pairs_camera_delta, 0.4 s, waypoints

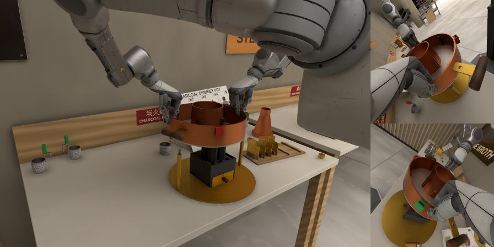R 213 -42 1024, -4 94 34, -93 10 -36, 0, tips 18 44 134, 18 56 136, 7 49 68, -11 47 60. L -54 -12 919, -3 94 34, -92 10 -37, 0, tips 18 -46 134, 18 -57 136, 7 -49 68, -11 -46 60. Base. Camera 577, 3 -94 -34

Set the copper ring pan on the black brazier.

R: position x=-3 y=-1 z=+2 rotation rx=+0.0 ry=+0.1 rz=-0.3 thumb thumb_x=+4 thumb_y=+36 thumb_z=-20 index index_x=+9 index_y=-39 index_z=-25 middle middle_x=+0 middle_y=+0 middle_z=+0 ring ring_x=+0 ring_y=-1 ring_z=+0 | L: position x=-3 y=-1 z=+2 rotation rx=+0.0 ry=+0.1 rz=-0.1 thumb thumb_x=+3 thumb_y=-35 thumb_z=-19 index index_x=+9 index_y=+41 index_z=-25 middle middle_x=+0 middle_y=+0 middle_z=+0 ring ring_x=+0 ring_y=+1 ring_z=+0 | base forward=-15 left=+0 turn_left=-1.6
